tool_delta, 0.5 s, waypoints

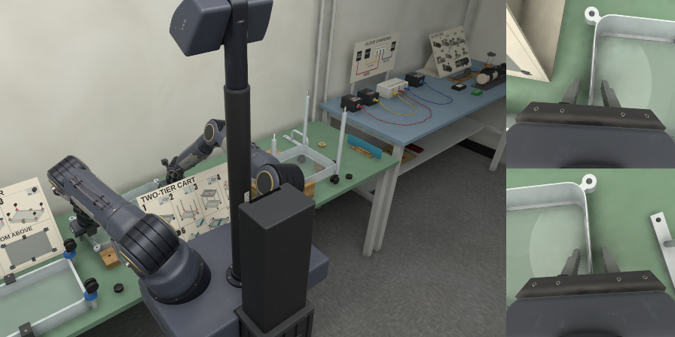R -377 1059 1407, -32 88 34, 73 0 68, 40. L -649 1056 1150, -32 88 34, 73 0 68, 40. Base. Camera 1791, 0 55 84, 100 1 0

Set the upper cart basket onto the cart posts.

R499500505500500499500 L498500509500500500500 B500500500
